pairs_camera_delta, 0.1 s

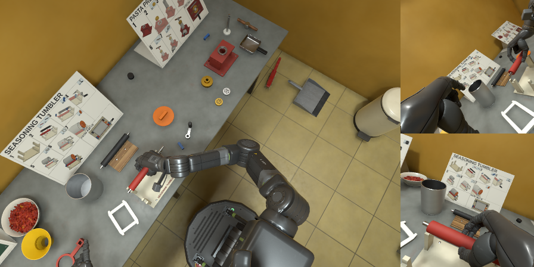R -228 152 1096, -32 46 83, -81 -59 1, 22, tips 15 28 124, 23 65 125, 6 65 125, -10 43 56, -22 42 51. L -361 417 903, -17 -15 97, 34 92 20, 72, tips 15 12 123, 15 -105 124, 6 -44 75, -10 -40 66, -21 -39 60. Base. Camera 1225, -1 -29 -96

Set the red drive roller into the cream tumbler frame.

R: position x=+38 y=+29 z=-1 rotation rx=-0.5 ry=+0.4 rz=-0.7 grip=-15 thumb thumb_x=+2 thumb_y=+23 thumb_z=-7 index index_x=-1 index_y=-12 index_z=-4 middle middle_x=-1 middle_y=-11 middle_z=-4 ring ring_x=+0 ring_y=+0 ring_z=+0 little little_x=+1 little_y=-1 little_z=+0 | L: position x=+0 y=+0 z=+0 grip=-1 thumb thumb_x=+0 thumb_y=+0 thumb_z=+0 index index_x=+0 index_y=+0 index_z=+1 middle middle_x=+0 middle_y=+0 middle_z=+0 ring ring_x=+0 ring_y=+0 ring_z=+0 little little_x=+1 little_y=+0 little_z=+0 | base forward=+0 left=+0 turn_left=+0.0
